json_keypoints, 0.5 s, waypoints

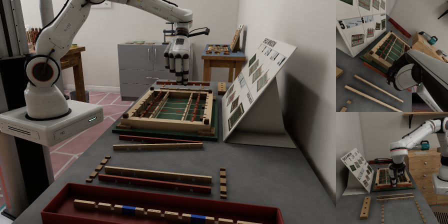R 478 378 59, 1 -1 -100, 27 -96 1, 1, tips 21 55 176, 34 77 178, 9 78 178, -14 60 80, -31 60 73. Camera 929 -645 314, -43 84 -34, 89 46 0
{"arm": {"points": [477.3, 378.8, 179.4, 475.4, 387.6, 59.3, 481.2, 367.6, 59.5], "thumb": [21.1, 55.1, 176.1], "index": [33.8, 76.7, 178.1], "middle": [8.6, 77.9, 177.7], "ring": [-14.1, 59.8, 79.8], "little": [-31.2, 59.8, 72.5]}}

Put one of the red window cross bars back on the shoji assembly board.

{"arm": {"points": [500.9, 297.8, 196.3, 499.2, 306.2, 76.1, 504.8, 286.5, 76.4], "thumb": [23.3, 71.6, 170.6], "index": [32.1, 69.0, 175.3], "middle": [8.1, 70.6, 174.5], "ring": [-14.3, 60.3, 79.2], "little": [-30.8, 59.9, 72.4]}}
